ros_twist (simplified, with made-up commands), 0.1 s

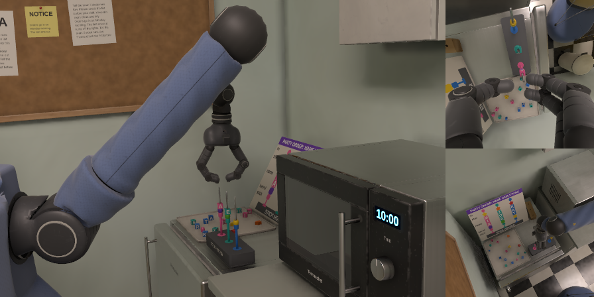R 508 -581 213, 1 4 -100, -12 99 4, 18, tips 0 -21 159, 15 20 160, -15 19 160. Base. Camera -1040 -617 597, 98 2 -18, 1 -100 -5

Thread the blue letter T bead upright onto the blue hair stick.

twist: {linear: {x: 0.195, y: 0.063, z: -0.036}, angular: {x: -0.03, y: -0.06, z: 1.42}}
gripper: {position: 0.018}
thumb: {thumb_x: 0.000, thumb_y: 0.000, thumb_z: 0.000}
index: {index_x: 0.000, index_y: 0.000, index_z: 0.000}
middle: {middle_x: 0.000, middle_y: 0.000, middle_z: 0.000}
cmd_vel: {linear: {x: 0.000, y: 0.000}, angular: {z: 0.00}}
